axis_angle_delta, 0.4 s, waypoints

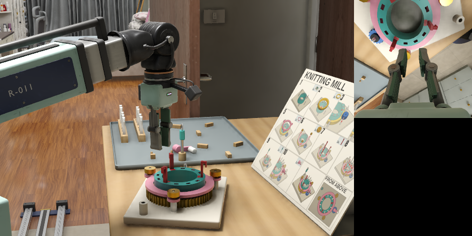R 549 -92 145, 0 -1 -100, -99 -13 0, 21. Base. Camera -260 -863 479, 72 64 -24, 66 -75 -1

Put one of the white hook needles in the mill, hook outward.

position: 10.7 13.0 -0.3; rotation: 0.01 0.01 1.00 15.0
base: 0.0 0.0 0.0
